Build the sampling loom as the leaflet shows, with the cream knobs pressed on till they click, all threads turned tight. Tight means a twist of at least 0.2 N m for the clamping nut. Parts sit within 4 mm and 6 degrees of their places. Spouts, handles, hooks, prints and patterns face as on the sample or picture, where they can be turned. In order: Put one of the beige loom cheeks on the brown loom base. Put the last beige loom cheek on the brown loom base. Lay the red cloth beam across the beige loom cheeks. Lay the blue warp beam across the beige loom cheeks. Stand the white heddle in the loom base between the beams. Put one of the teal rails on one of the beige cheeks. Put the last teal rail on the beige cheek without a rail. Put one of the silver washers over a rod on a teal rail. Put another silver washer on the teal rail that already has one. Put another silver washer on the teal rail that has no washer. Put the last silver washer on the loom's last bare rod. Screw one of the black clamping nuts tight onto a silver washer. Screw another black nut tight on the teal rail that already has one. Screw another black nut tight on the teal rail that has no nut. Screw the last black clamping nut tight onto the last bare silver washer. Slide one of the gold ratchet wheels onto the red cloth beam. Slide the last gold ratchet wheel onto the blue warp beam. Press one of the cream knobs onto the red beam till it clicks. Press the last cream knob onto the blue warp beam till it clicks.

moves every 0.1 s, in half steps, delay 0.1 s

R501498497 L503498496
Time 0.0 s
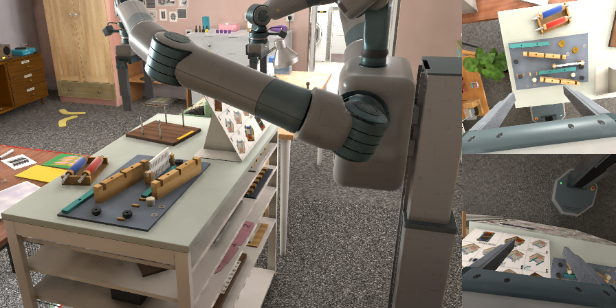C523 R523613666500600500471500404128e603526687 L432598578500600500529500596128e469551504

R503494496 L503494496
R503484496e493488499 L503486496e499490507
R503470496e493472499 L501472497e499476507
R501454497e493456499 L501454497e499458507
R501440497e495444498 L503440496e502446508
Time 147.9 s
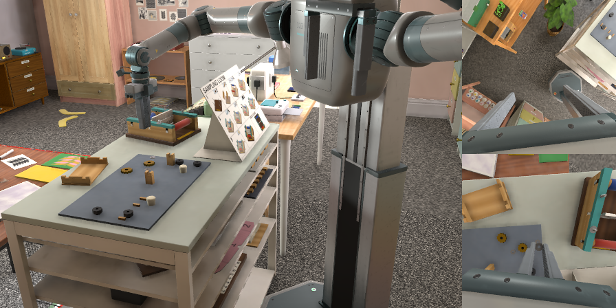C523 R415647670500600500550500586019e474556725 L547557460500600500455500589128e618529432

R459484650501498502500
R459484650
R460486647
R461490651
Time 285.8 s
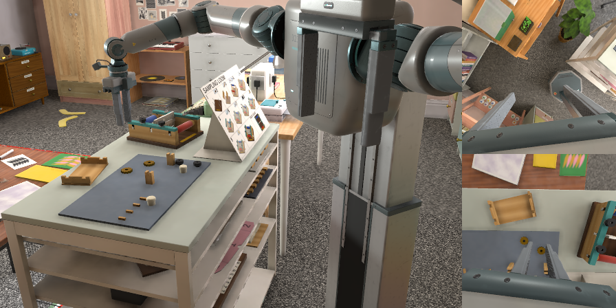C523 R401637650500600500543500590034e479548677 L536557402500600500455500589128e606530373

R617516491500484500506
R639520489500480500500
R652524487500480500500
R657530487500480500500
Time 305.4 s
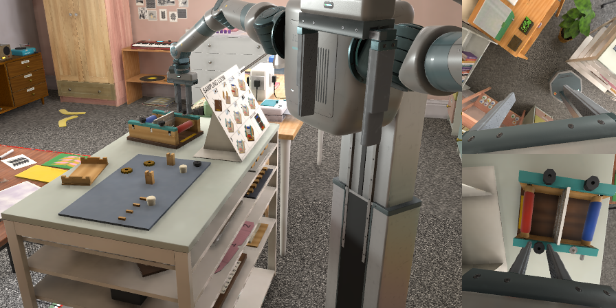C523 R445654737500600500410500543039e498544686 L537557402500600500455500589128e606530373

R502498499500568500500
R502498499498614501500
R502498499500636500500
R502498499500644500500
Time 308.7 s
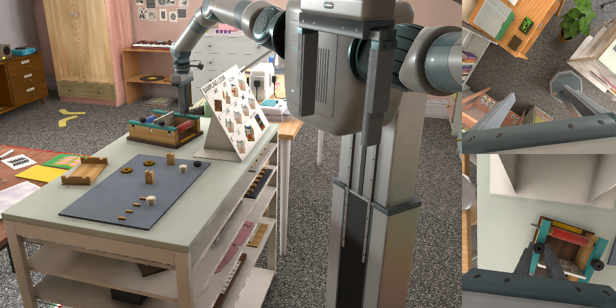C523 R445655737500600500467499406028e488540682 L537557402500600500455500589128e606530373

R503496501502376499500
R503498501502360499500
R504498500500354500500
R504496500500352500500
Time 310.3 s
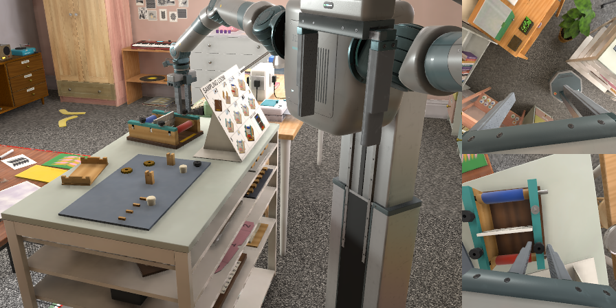C523 R445655737500600500560500580039e493542684 L537557402500600500455500589128e606530373

R503498498500352500500
R503496498500352500500
R503496501500352500500
R503496501500352500500
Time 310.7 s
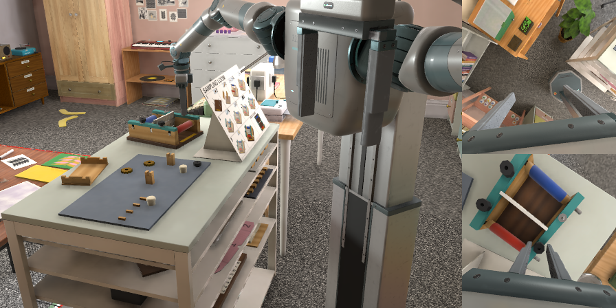C523 R445655737500600500486500599039e496543685 L537557402500600500455500589128e606530373

R503498501500352500500
R503498498500358500500
R503498498500390500500
R503498498500434500461
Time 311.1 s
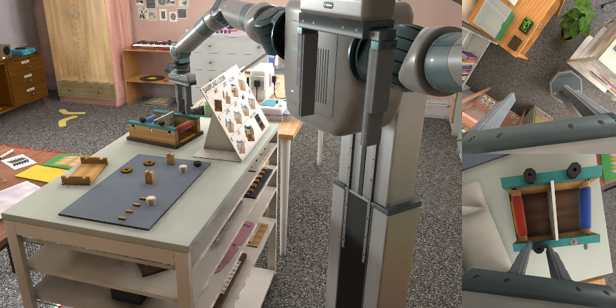C523 R445654737500600500421500561039e497544685 L537557402500600500455500589128e606530373

R502498499500504500500
R502498499500568500500
R502498499500614500500e489498497
R502498499500636500500
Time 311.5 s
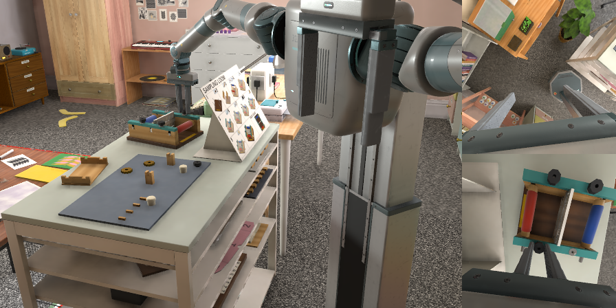C523 R445655737500600500412500548027e497544685 L537557402500600500455500589128e606530373

R502498499498644501500
R502498499498646501500
R502498499498648501500
R502498499500648500500
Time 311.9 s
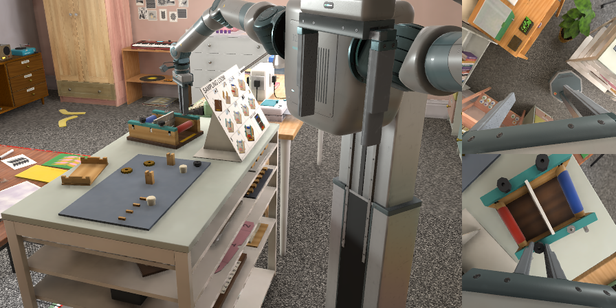C523 R445655737500600500466500594027e496543685 L537557402500600500455500589128e606530373

R500498500500648500500e492498495
R500498500501648502500
R500496500501648502500
R501496502501648502500
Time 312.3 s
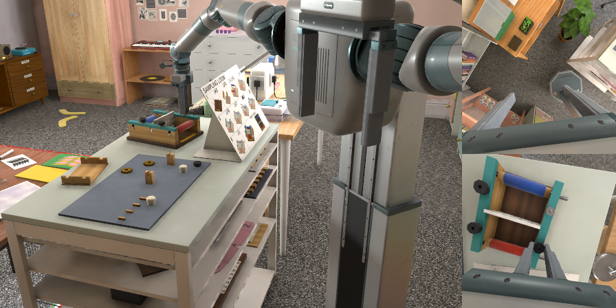C523 R445655737500600500542500591027e494543684 L537557402500600500455500589128e606530373

R501496502501648502500
R501496502501650502500
R501496502501650502500
R501496502501648502500
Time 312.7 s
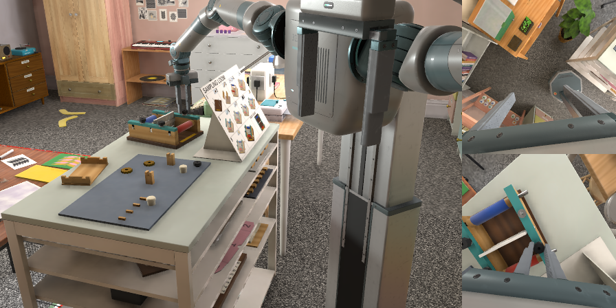C523 R445655737500600500593500536027e492542684 L537557402500600500455500589128e606530373

R501496502501648502500
R501496502501648502500
R501496502501648502500e494496499
R501496502501648502500
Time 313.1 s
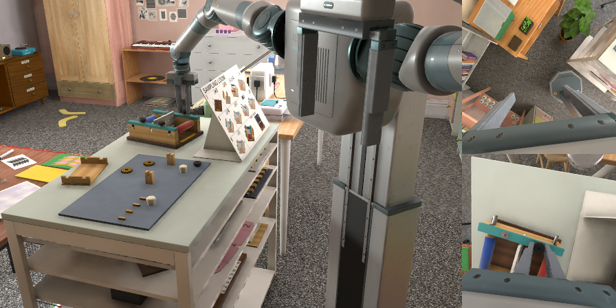C523 R445655737500600499591500460027e490541683 L537557402500600500455500589128e606530373

R503496501503648501500
R503496501502648499500
R503496501502648499500
R503496501502642499500
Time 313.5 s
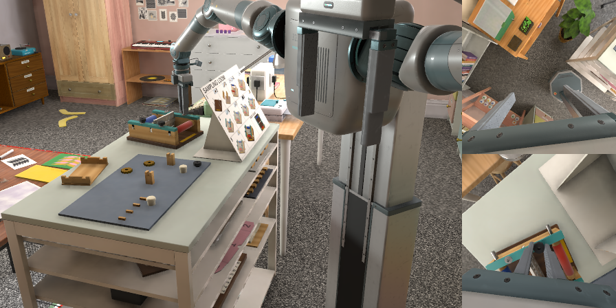C523 R445655737500600499537499407027e489540682 L537557402500600500455500589128e606530373

R503496501502612499500
R503496501502574499500
hold
hold
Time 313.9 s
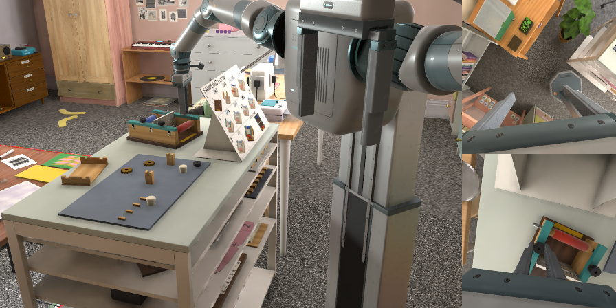C523 R445655737500600499474499403027e488540682 L537557402500600500455500589128e606530373

R503496501502506499500
hold
hold
hold
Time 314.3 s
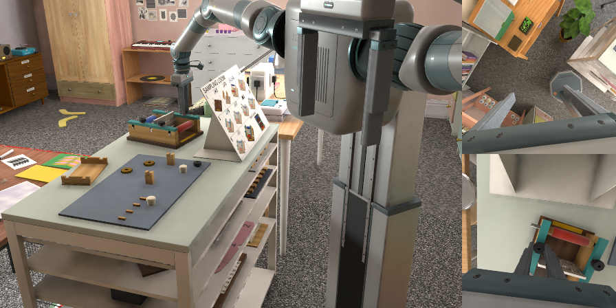C523 R445655737500600499467499405027e488540681 L537557402500600500455500589128e606530373

R503496501502456499511
R503496501502414499500e509506506
R503496501502376499500
R503498498500360500500
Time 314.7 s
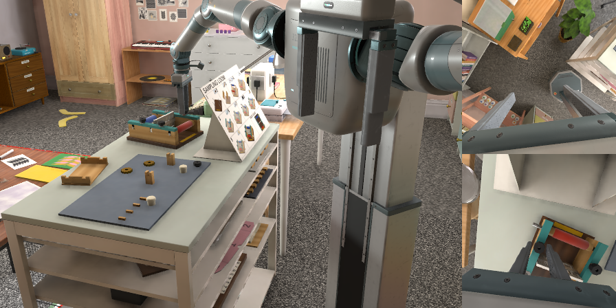C523 R445655737500600500482500402038e488540682 L537557402500600500455500589128e606530373

R504498500500354500500
R504498500500354500500
R504498500500352500500
R502498499500352500500
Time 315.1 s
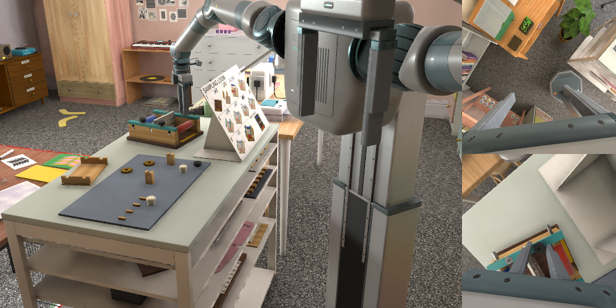C523 R445655737500600500553500415038e490540682 L537557402500600500455500589128e606530373

R502498499500352500500
R502498499500352500500
R503498498500352500500e513506506
R504498500500352500500
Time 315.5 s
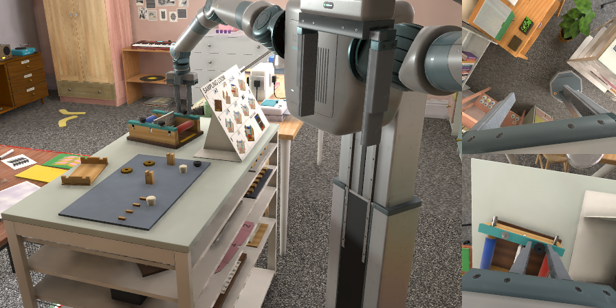C523 R445655737500600500597500477038e491541683 L537557402500600500455500589128e606530373

R503496501500352500500
R503496501500352500500
R502496499500352500500
R502498499500352500500
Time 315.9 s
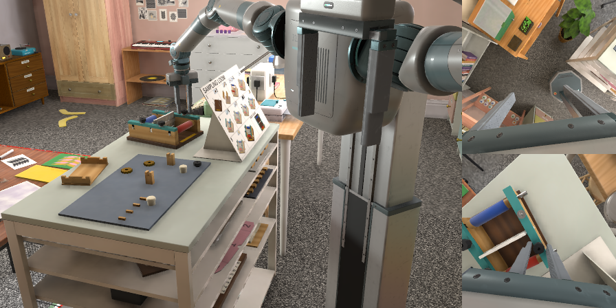C523 R445655737500600500586500552038e493542684 L537557402500600500455500589128e606530373

R503498498500352500500e519508507
R503498498500352500500
R503498498498352501500
R503498498500352500500
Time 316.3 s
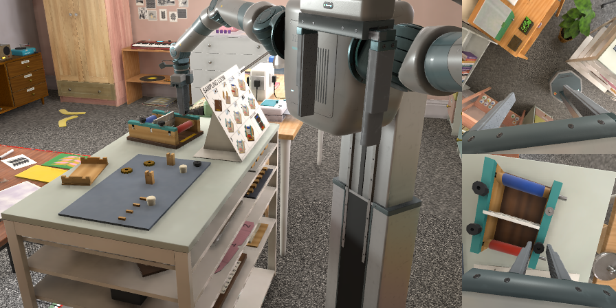C523 R445655737500600500525500597038e495543685 L536557402500600500455500589128e606530373

R502498499500352500500
R502498499500352500500
R502498499500352500500
R503498501500358500500
